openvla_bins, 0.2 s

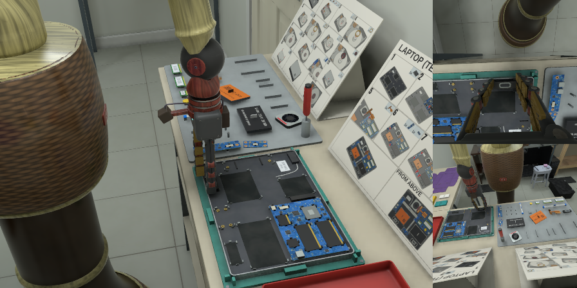R -18 70 1052, 3 83 56, -20 -54 82, 55. Camera 1539, -5 -83 -56

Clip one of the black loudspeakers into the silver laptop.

129 125 126 128 128 128 135
